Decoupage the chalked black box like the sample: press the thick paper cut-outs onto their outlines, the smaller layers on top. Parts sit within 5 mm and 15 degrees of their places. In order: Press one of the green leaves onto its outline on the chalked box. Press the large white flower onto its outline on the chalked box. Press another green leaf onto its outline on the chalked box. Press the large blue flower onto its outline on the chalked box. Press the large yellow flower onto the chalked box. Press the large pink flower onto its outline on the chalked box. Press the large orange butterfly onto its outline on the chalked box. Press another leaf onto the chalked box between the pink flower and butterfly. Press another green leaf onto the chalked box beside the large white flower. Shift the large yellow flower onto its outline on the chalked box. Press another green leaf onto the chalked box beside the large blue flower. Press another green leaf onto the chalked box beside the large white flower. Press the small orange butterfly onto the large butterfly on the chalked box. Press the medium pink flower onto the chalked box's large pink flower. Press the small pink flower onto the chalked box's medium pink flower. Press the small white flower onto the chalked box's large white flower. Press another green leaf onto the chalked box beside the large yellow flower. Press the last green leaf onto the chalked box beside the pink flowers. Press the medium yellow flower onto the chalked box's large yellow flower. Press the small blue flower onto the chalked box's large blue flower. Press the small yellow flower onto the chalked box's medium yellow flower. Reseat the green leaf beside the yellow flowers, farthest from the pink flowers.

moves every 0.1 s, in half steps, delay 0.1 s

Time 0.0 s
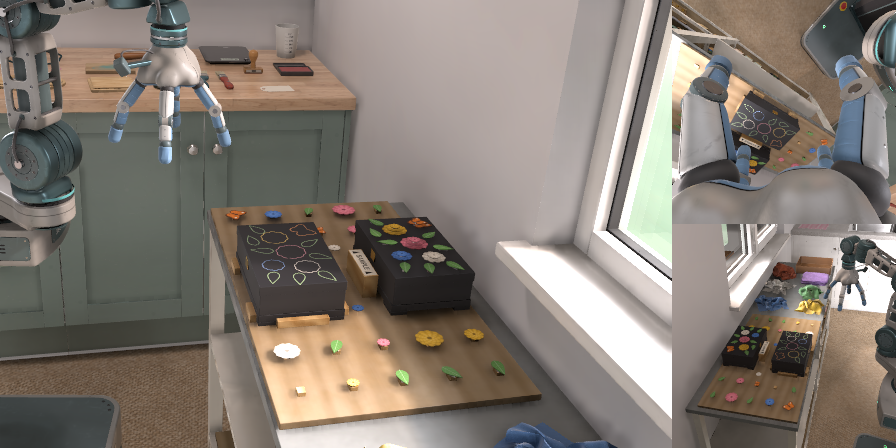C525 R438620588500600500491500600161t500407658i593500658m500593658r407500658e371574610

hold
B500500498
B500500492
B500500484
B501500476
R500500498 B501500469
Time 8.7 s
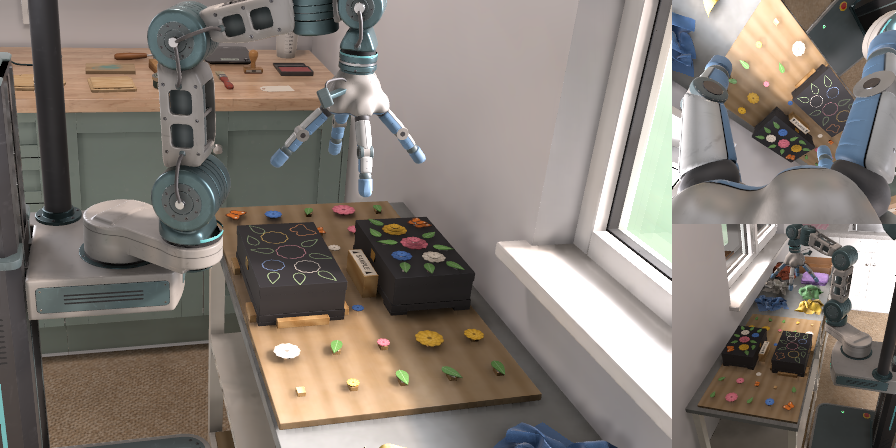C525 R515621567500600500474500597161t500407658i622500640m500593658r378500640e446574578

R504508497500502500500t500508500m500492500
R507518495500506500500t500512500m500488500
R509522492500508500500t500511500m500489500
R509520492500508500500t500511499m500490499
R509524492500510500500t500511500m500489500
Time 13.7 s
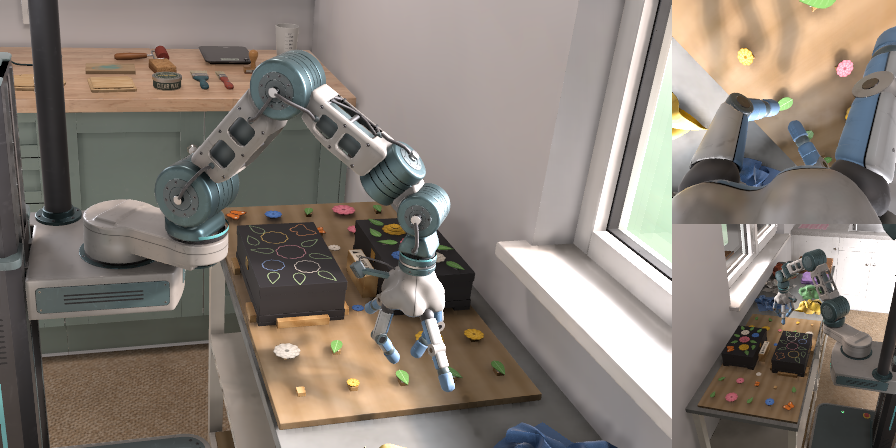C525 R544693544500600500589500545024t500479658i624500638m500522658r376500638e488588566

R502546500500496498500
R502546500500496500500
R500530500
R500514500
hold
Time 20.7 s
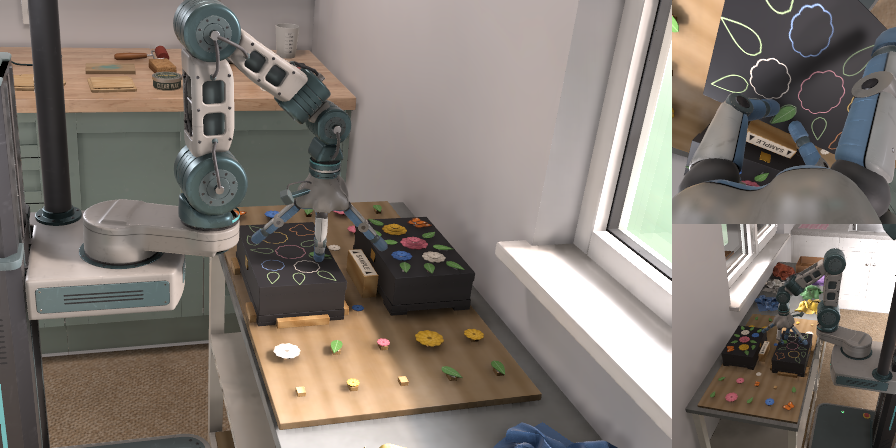C525 R505683616500600500499500600026t500479657i624500639m500523657r376500638e452574594

R501488496
R502486486498500500500m500499500
R502490475496500501500m500498500
R504498477496500499500
R503504481496500499500
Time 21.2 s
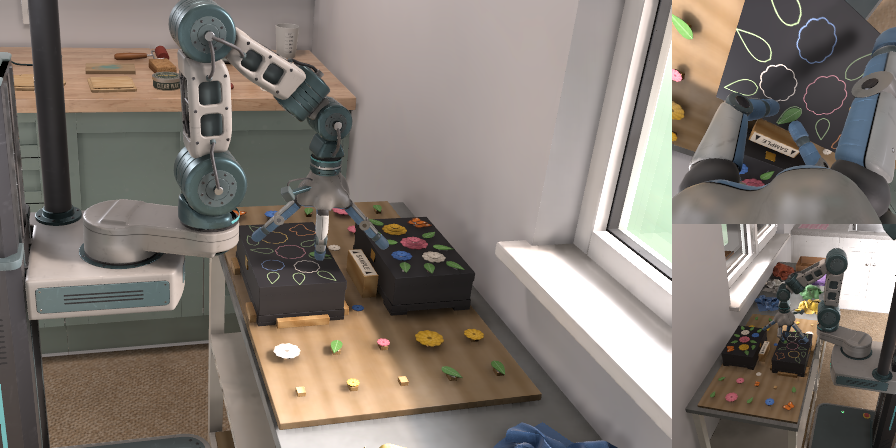C525 R506681612500600498499502600026t500478658i624500639m500523657r376500638e450575592

R500510490
R499512496
R500508500
hold
R500506498
hold
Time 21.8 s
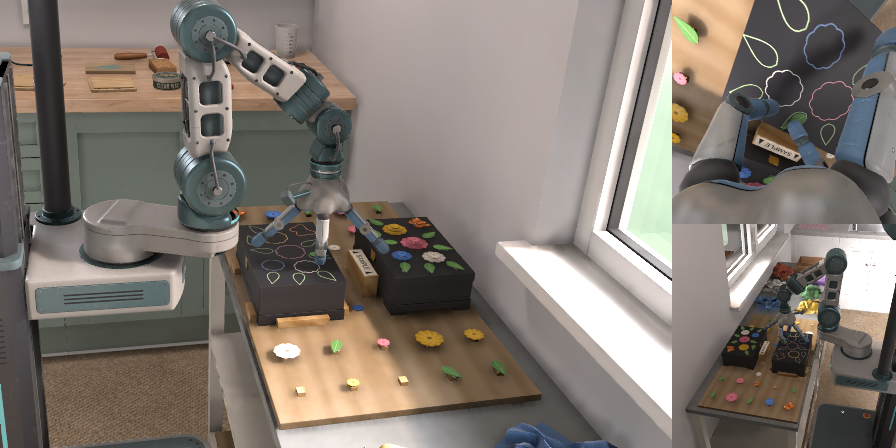C525 R506682611501600497499503600024t500478658i624500639m500521657r376500638e451574592

hold
R499488494m500502502
R497474482498504500500t500494500m500509502
R490472453500508500500t500488500m500513501
R483480422500514500500m500511500
R477490400502522500500m500507499
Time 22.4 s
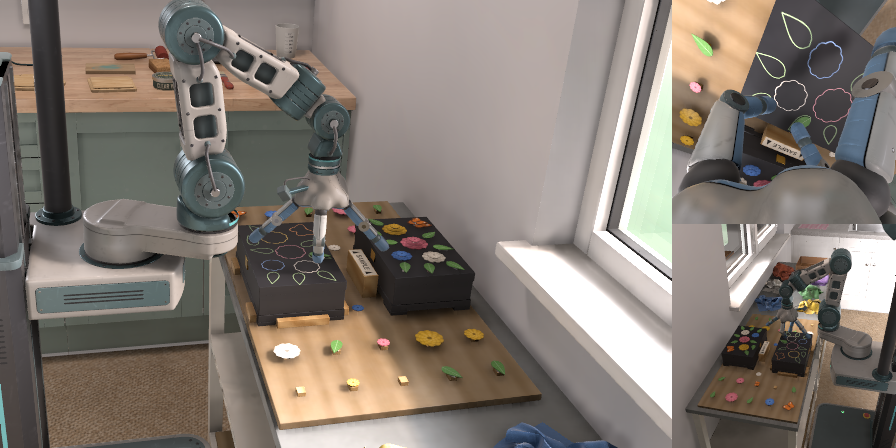C525 R505678603501600497503503600041t500470658i624500639m500530658r376500638e446575589

R476496395502526500500e459504460
R476502393502530500500e472500452
R476512393502530502500e483498448
R476524395502530500500e495496448
R479536400500528500500e508494452
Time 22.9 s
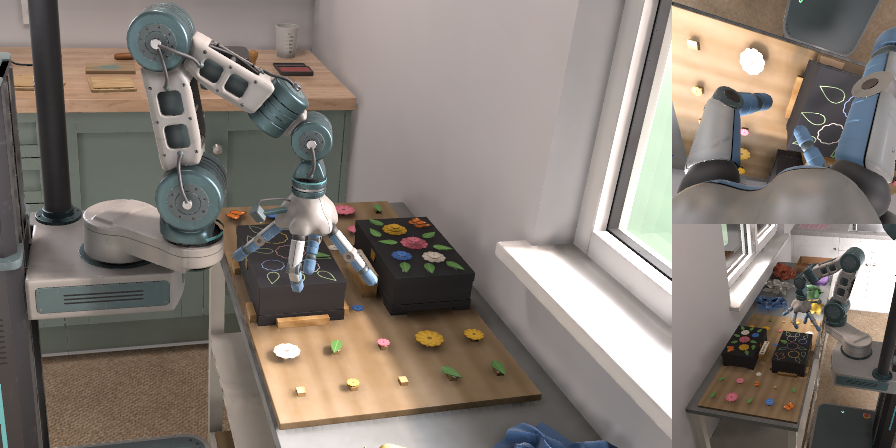C525 R498679575500600500528500596049t500466658i624500639m500534657r376500638e437575577

R482546416500522500500e525494455
R487552435500516500500e534498462
R491548459500510500500e534500472
R495538481e529502481
R499522494e518502487
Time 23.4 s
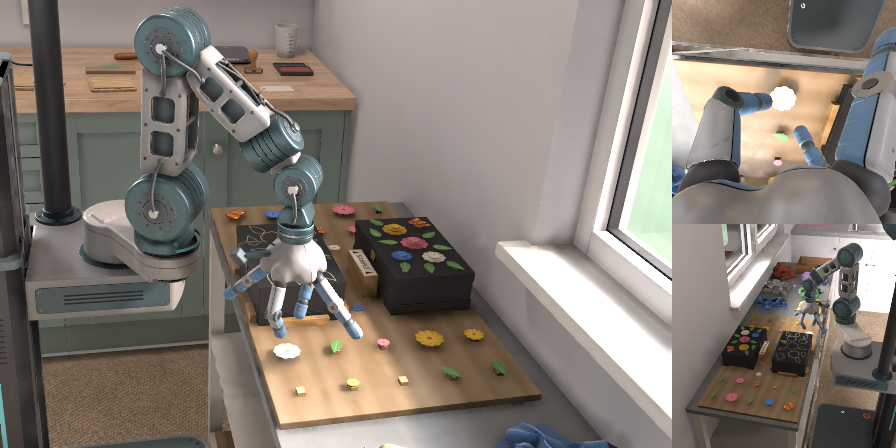C525 R494691558500600500543500590049t500466658i624500639m500534657r376500638e443575566

R500512498e509500492
Re502500498
hold
hold
R498524500500502500500
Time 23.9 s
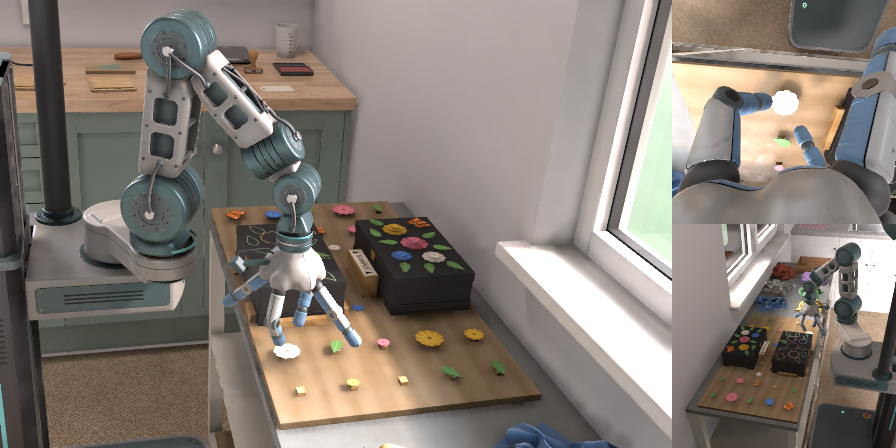C525 R494693557500600500543500590049t500466658i624500639m500534657r376500638e446575564

R496546503e541508489
R498544502e540510485
R500528500e527508489
R500514500
hold
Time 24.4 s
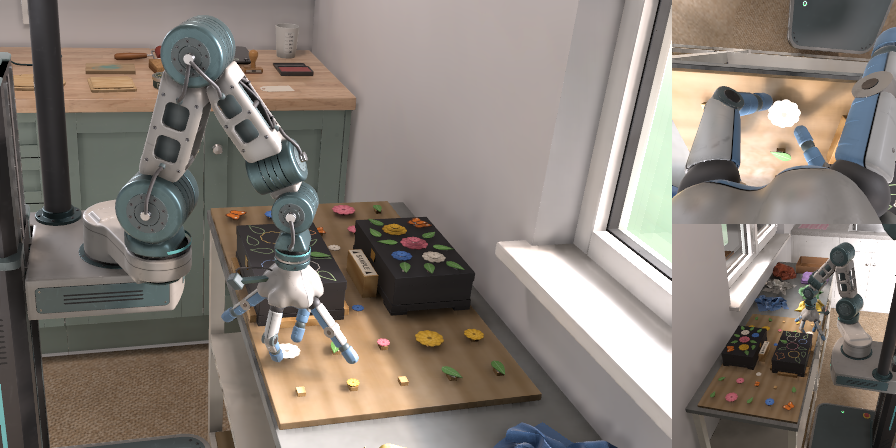C525 R494702557500600500544500590049t500466658i624500639m500534657r376500638e454577562

hold
Rt500505500m500495500
hold
Rt500505500m500495500
Rt500505500m500495500
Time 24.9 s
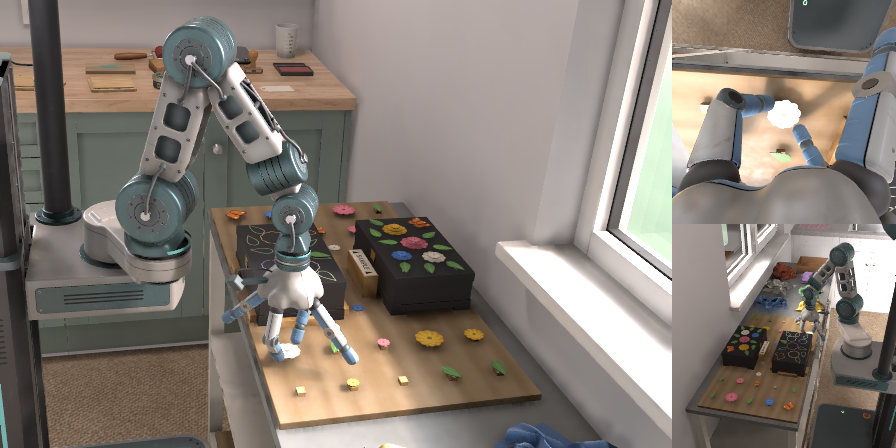C525 R494702557500600500544500590041t500470658i624500639m500531657r376500638e454577562

Rt500505500m500495500
Rt500501500m500499500
Rt500502498m500496498r501500501
Rt500507497i497500503m500490496r504500503
Ri493500506m500489496r507500506
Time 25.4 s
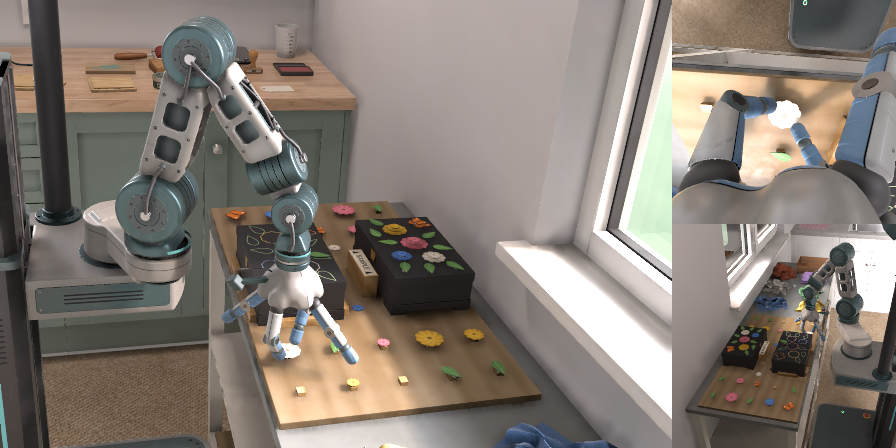C525 R494702557500600500544500590033t500474657i624500639m500526657r376500638e454577562

Rt500506498i493500506m500491497r507500506
Ri493500506r507500505
R500502500i493500505r507500505
Ri493500505r507500505
R500498500i493500505r507500505
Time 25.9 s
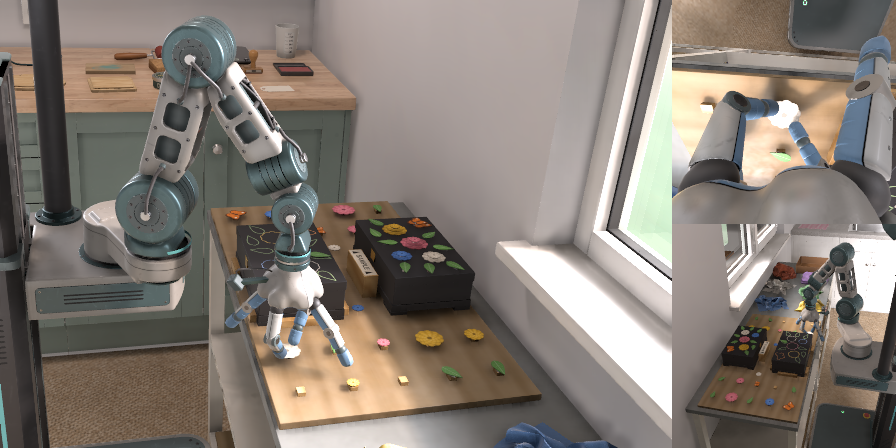C525 R494702557500600500544500590026t500478656i614500647m500523656r387500647e454577562

R500482500i493500505r507500505
R500460502i494500504r507500504e455492495
R502436514i497500502r506500503e432492493
R503420528500502500500i501500499r504500502e426492494
R506418550500512500500i501500499r505500503e439494498
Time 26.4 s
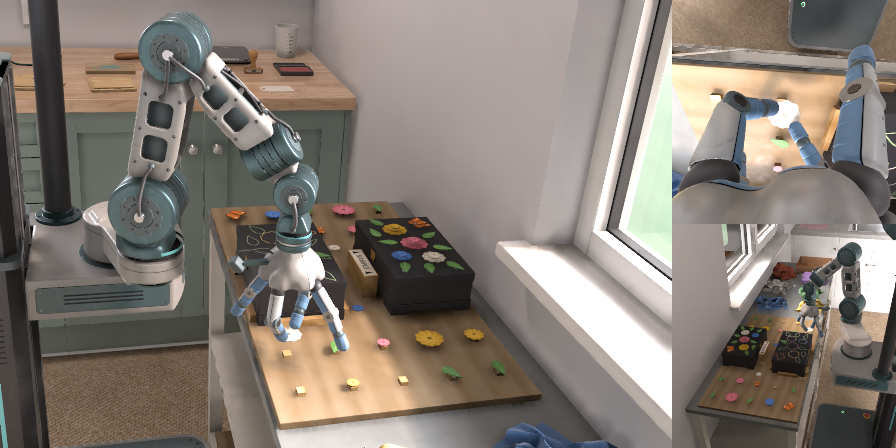C525 R494692559500600500544500590026t500478656i606500652m500523656r397500653e445575561

R510426569500524500500r505500503e460496505
R512442585500544500500i497500502r504500502
R514460597500562500500
R515478603502574502500
R515492603502576502500
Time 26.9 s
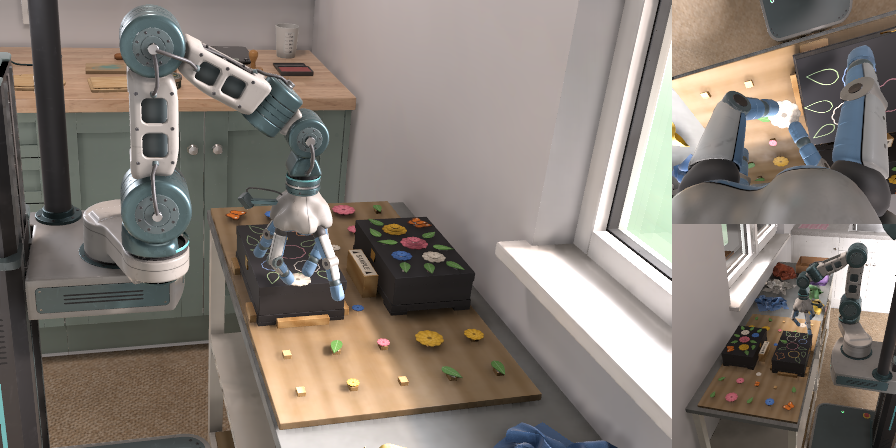C525 R497676580501600499574500567026t500478656i605500653m500523656r402500656e436574563

R514502597502566500500i501500499r501500500
R513508587502550500500
R509510565502530500500
R505508544502514500500i498500501
R502506524
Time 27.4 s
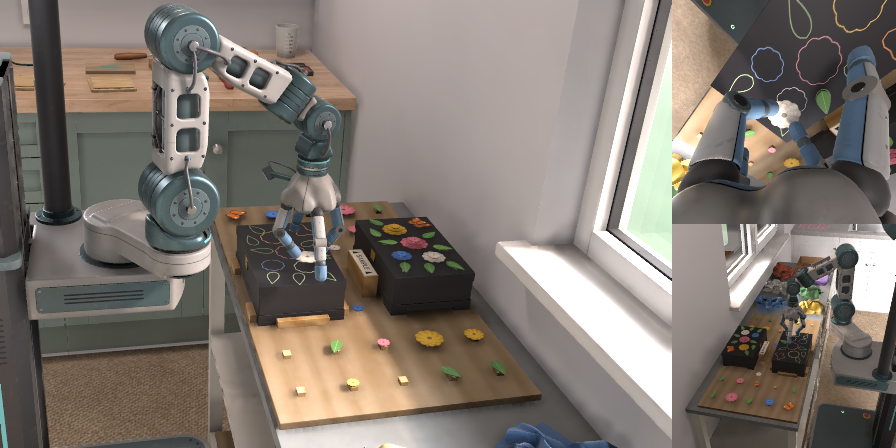C525 R500677602500600499596500526026t500478656i605500652m500523656r403500656e446574572

R502506510i496500502
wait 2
R500500500i497500501
hold
R500502500
R498512498500498500500i498500501
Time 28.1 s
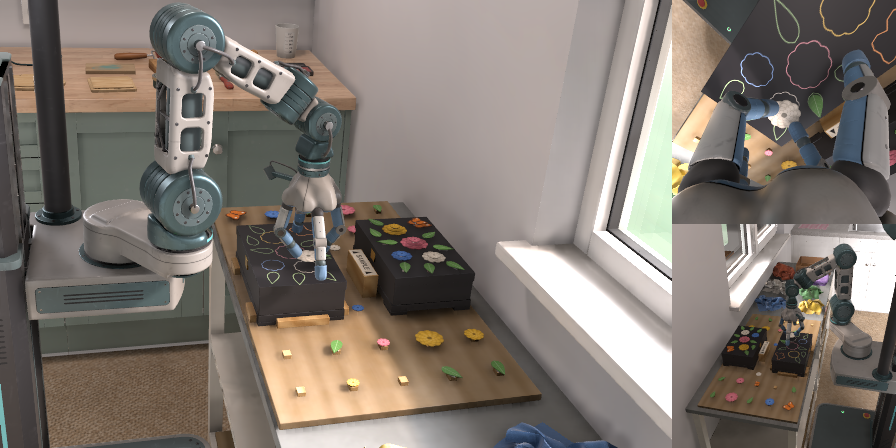C525 R500678604500600500597500526026t500478656i599500655m500523656r403500656e448574573

R498522498500496502500
R498524500
R500518500
R500510500
hold
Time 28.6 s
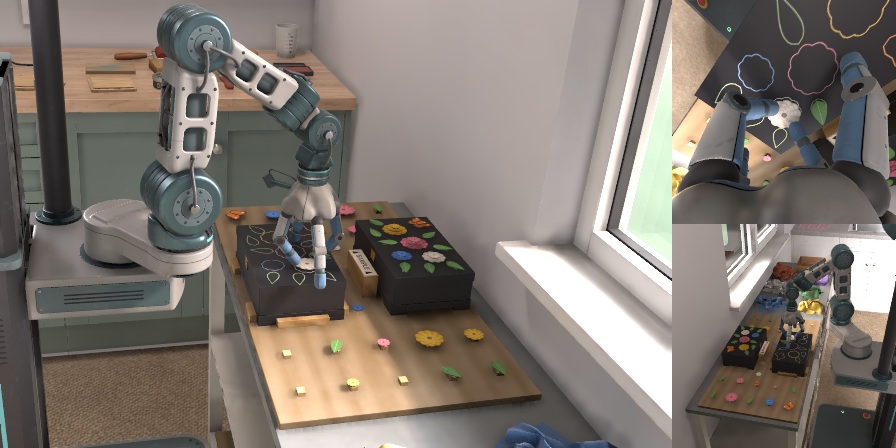C525 R500683604499600500596501527026t500478656i597500656m500523656r403500656e450575575

hold
Rt500502499m500496498
Rt500501500i503500498m500498499r497500499
R500502500i507500497m500499500r493500497
Rt500500501i508500496r492500496
Rt500499501i511500494m500500501r489500494
Rt500496501i514500491m500504501r486500491
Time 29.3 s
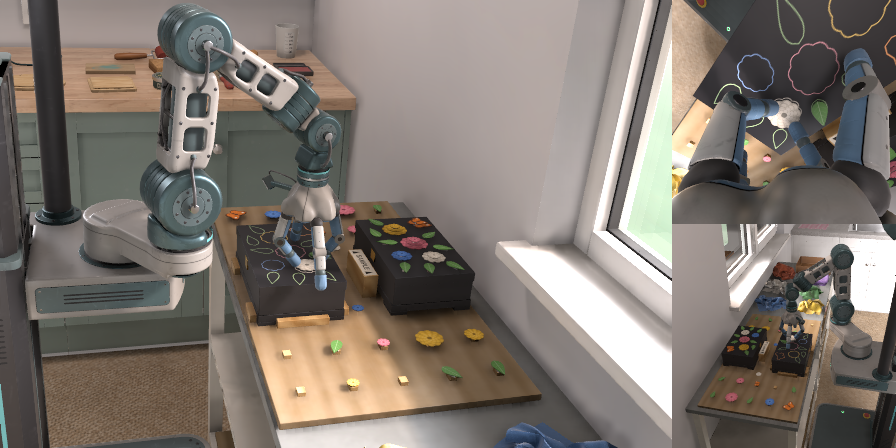C525 R500683604500600500596500527026t500478656i603500653m500523656r398500654e450575575

Rt500494501i514500490m500506501r485500489
Rt500493501i512500490r487500490
Rt500493502i508500493m500508502r490500492
Rt500491502i506500494m500509502
Rt500493501m500508502
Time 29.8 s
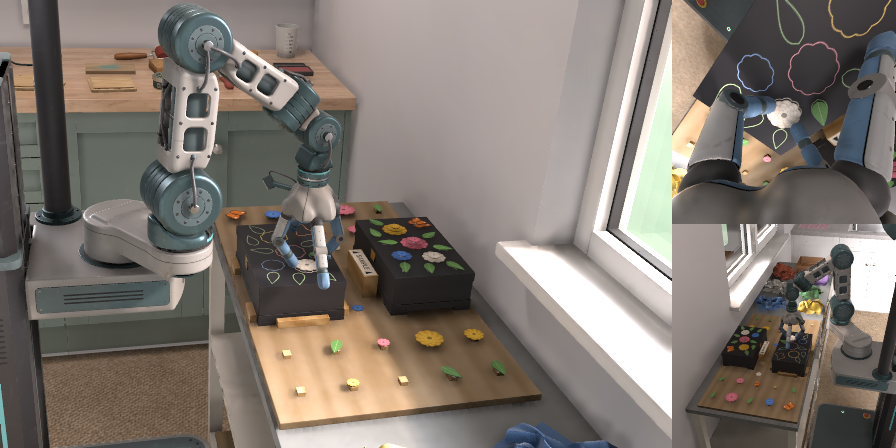C525 R500683604499600500596500527037t500472657i620500641m500527657r379500641e451575575

Rm500507501
hold
Rt500496500m500507501
hold
R500500500
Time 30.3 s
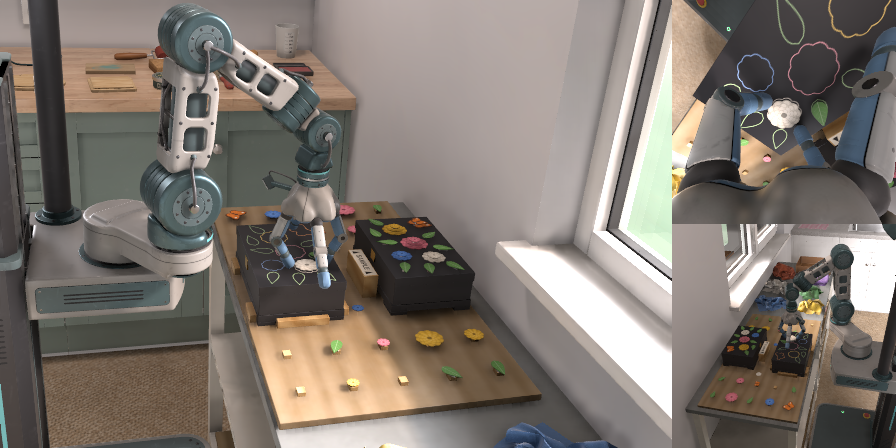C525 R500683604500600500596500527050t500465658i624500638m500534658r376500638e450575575

R498494500t500500499m500504500
R494488499t500502499i499500500m500498499
R479486493498500502500i499500501m500496499r501500501
R465490488499500504500t500502500i498500502m500495499r502500501
R465498488499500504500t500501500i501500500m500499500r501500500
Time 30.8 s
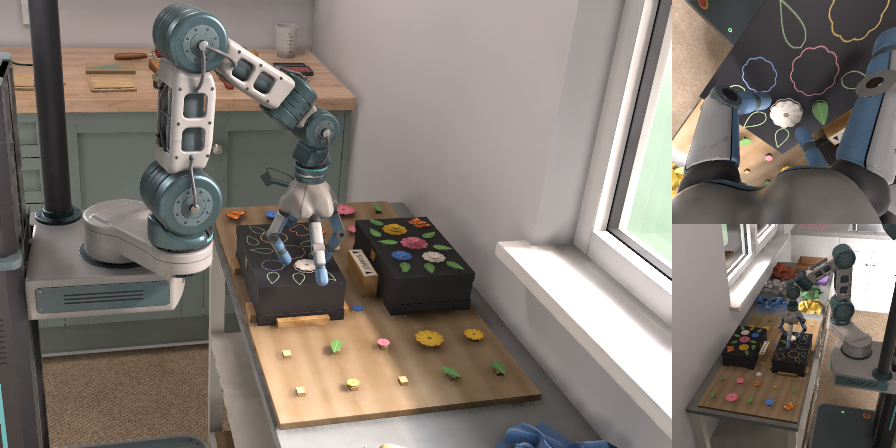C525 R498681603499600500596501527053t500464657i623500639m500536657r376500638e448574573

R474504492499500504500i499500501m500499500r501500501
R485510496i501500499m500499500r499500499
R496512499i499500500r501500501e508502497
Re510502496
R498506498i500500499r500500499
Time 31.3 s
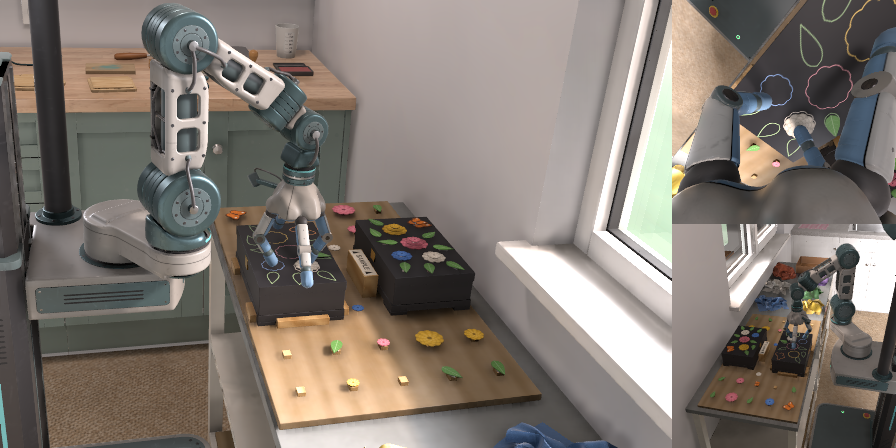C525 R492682602497600499596503527049t500465657i623500639m500533657r377500639e445574571

Ri500500501r500500501
Ri501500500
Ri500500501r501500502
Ri498500502r502500502
R498502498t500501500i499500501m500499500r501500500
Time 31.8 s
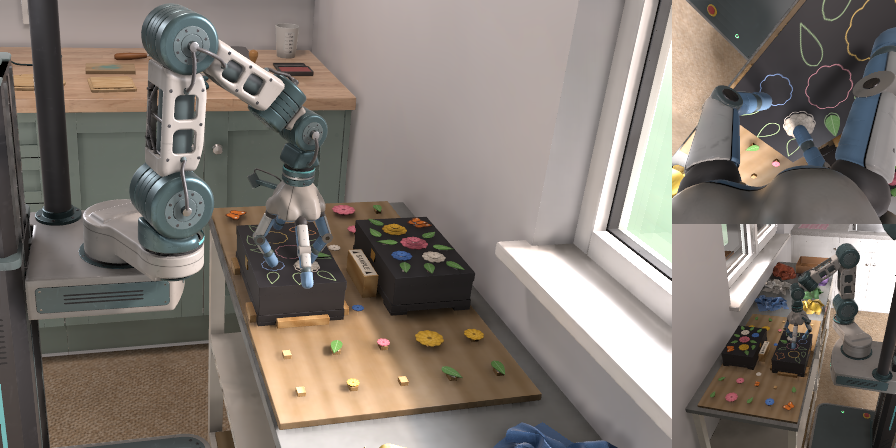C525 R492682602497600499596503527049t500465657i623500639m500533656r378500640e445574570

R501488496t500505498i498500502m500493498r501500501
R506474487498504502500t500507498i495500504m500489497r504500504
R526472461500514500500t500510497i493500506m500485495r507500505
R544480434500526498500t500509497i493500505m500487495r507500505
R556490411500540498500t500504503i506500495m500503504r494500494
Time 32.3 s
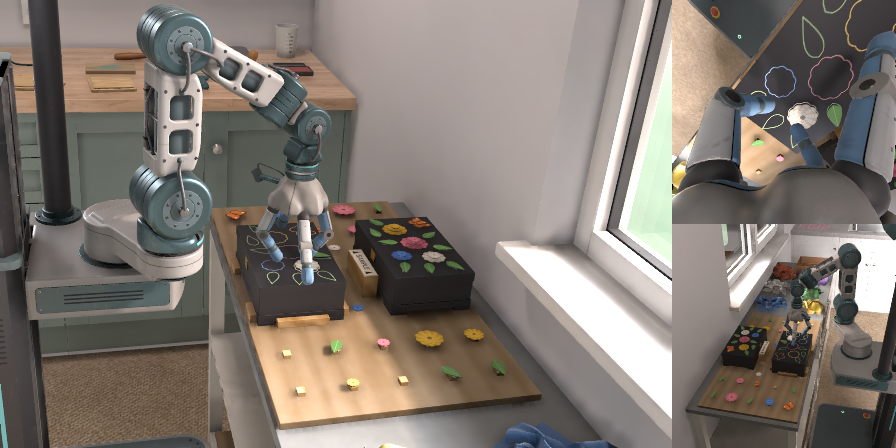C525 R494678598497600499597503523033t500472655i618500643m500524654r382500644e443574569

R563500402500548498500t500503503m500505505
R562518400499552496500t500498503
R559536405497552496500t500502501m500499502r496500497
R548550423497542496500t500504499i500500499m500495498r499500500
R537556443499532496500t500502500i501500499m500498500r499500500
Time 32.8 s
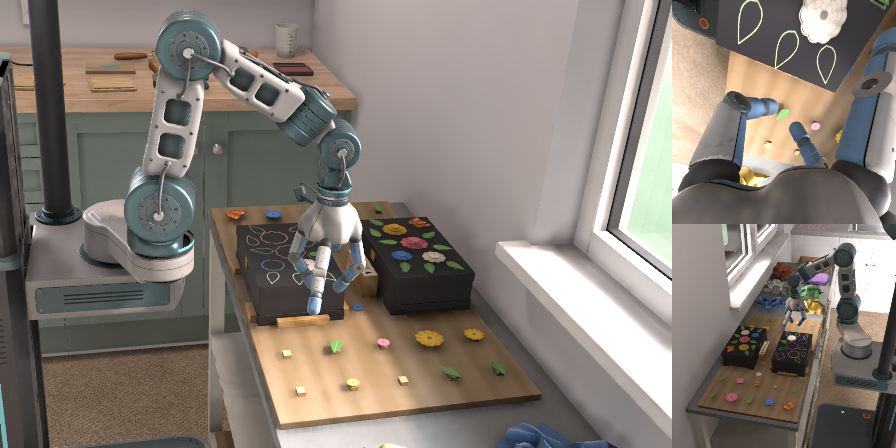C525 R510681573498600500598502481029t500476657i623500639m500524657r376500638e451576566

R521550468499518496500t500504498i499500501m500494497r502500502
R510540486498508498500t500499501i501500499m500502501r500500499
R504526497t500503499i499500501m500496499r501500501
R502512500t500506498i496500504m500492497r505500504
R500504500t500499500i500500499m500502501r499500499
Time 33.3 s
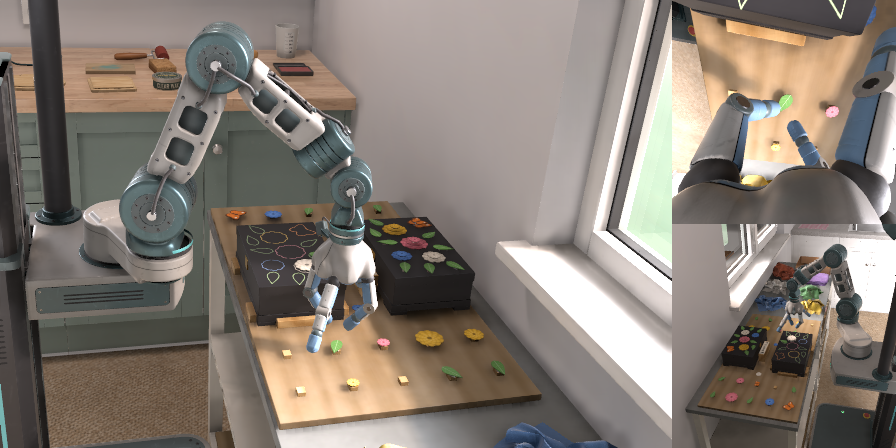C525 R515692564499600500594501465021t500480657i624500638m500520656r377500639e462579564

Rm500504502
Rt500495502
hold
R500504502
R500524502502502500500
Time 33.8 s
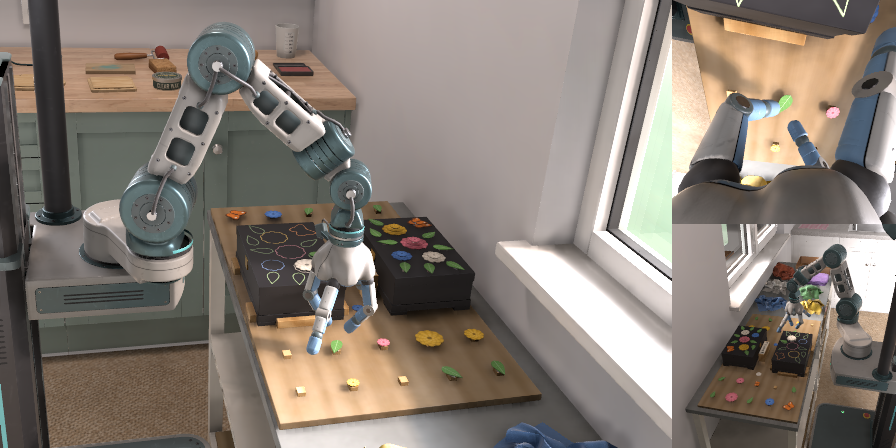C525 R515693564500600499594500465023t500479657i624500638m500521657r376500638e462579565

R500544502
R500544500502502498500
R498530500500502498500
R498514500
hold
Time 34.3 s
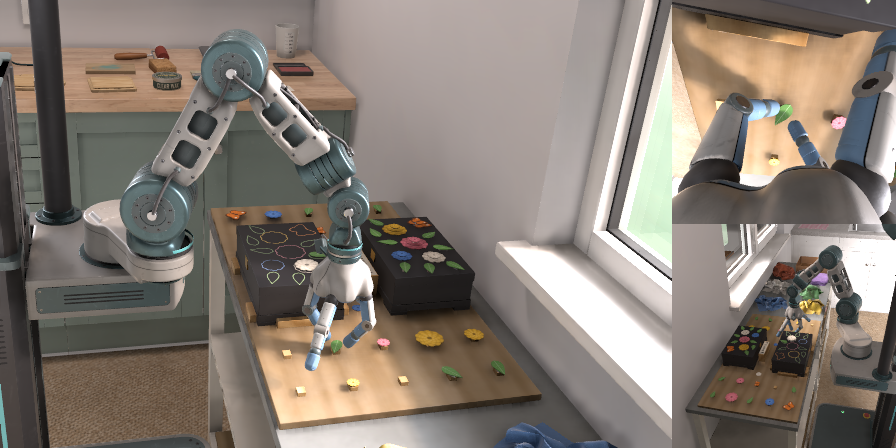C525 R515701564500600500593500464024t500479657i624500638m500521657r376500638e468582564

hold
Rt500505500m500495500
hold
Rt500505500
Rt500505500m500495500
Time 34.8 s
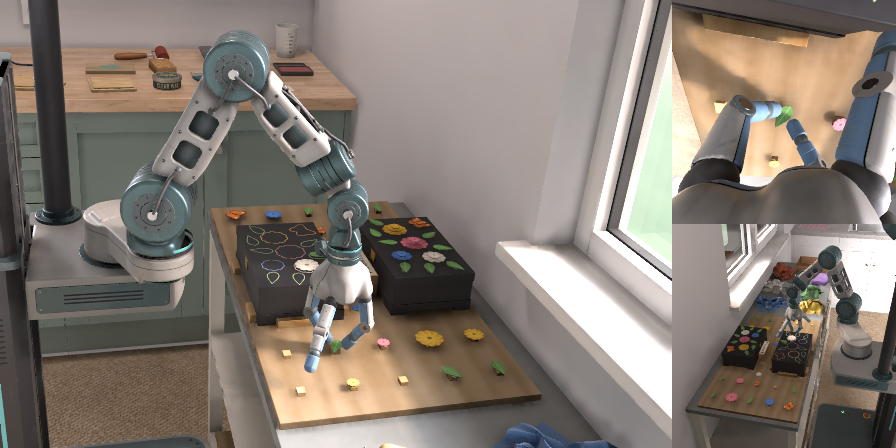C525 R516702565500600500593500464016t500483657i624500638m500518657r376500638e468582565

Rt500505500m500495500
Rt500505500m500495500
Rt500505500m500495500
Rt500505500m500495500
Rt500505500m500495500
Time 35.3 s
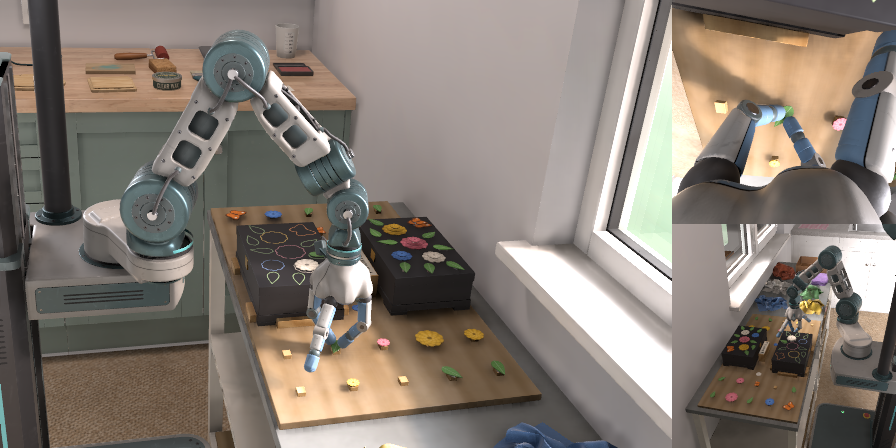C525 R515702565500600500593500464002t500490658i624500638m500511657r376500638e468582565

Rt500501499m500498499
Rt500504497i499500501m500494496r503500503
Rt500507495i495500505m500489493r506500505
Ri493500506r507500506
Ri493500506r507500505
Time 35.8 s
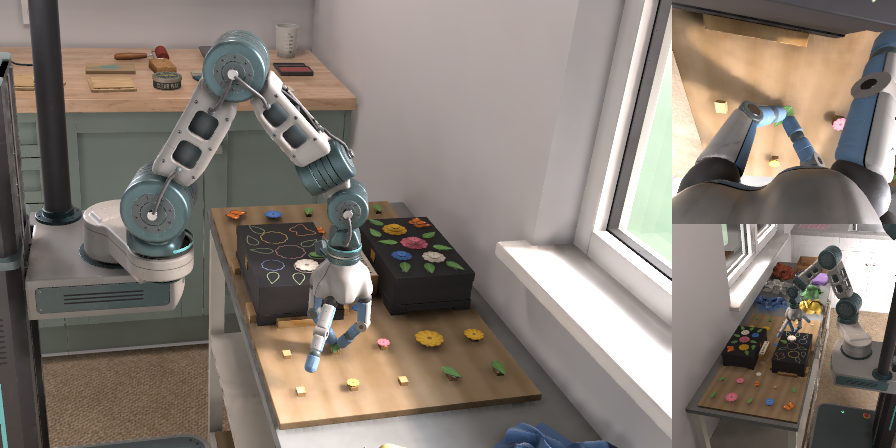C525 R516702565500600500593500464001t500491657i621500641m500510658r379500641e468582565

Ri493500506r507500505
Ri493500505r507500505
Ri493500505r507500505
R500498500r507500505
R500482500i494500504r507500504
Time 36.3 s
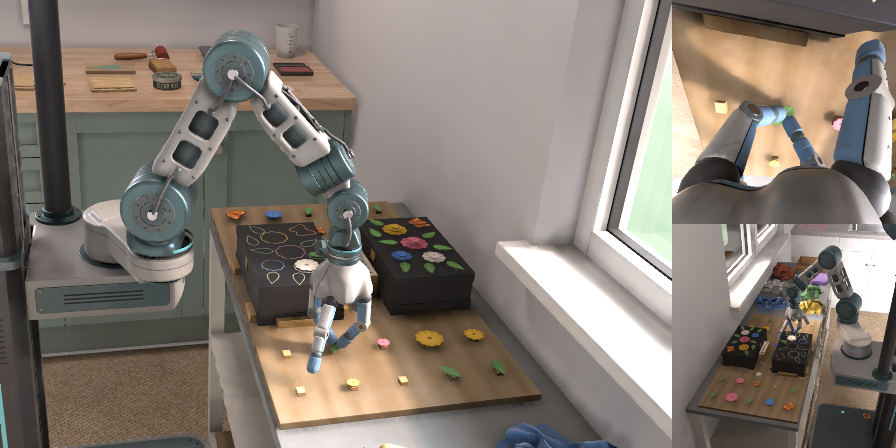C525 R516702565500600500593500464001t500491657i611500649m500510658r389500648e468582565

R500460500i494500503r507500504e468490493
R500432500r508500504
R498410500i496500502
R497394505i494500503r505500503
R492390512500496502500i493500503r504500502
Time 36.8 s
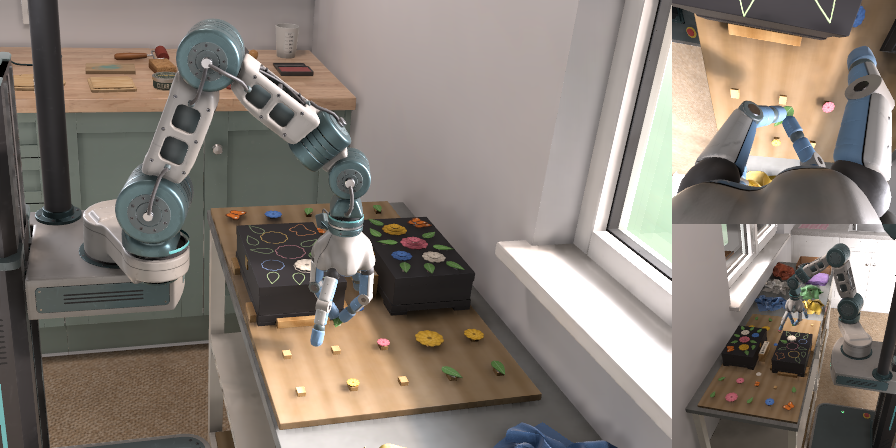C525 R515685565501600500593499464000t500491657i604500653m500510658r399500654e458578564

R474422537500474502500
R458464562500448502500
R453490569500424502500
R458500562500410500500
R463504555500404500500
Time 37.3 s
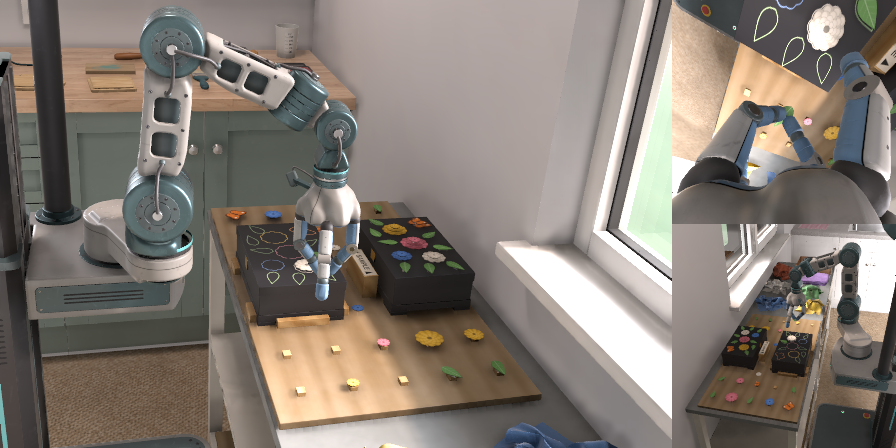C525 R507672577501600500600499506000t500491657i597500655m500510658r402500655e443574565

R464504551500404500500
R468502548500404502500
R469500544500404502500
R471502543500404500500
R470502541500406500500
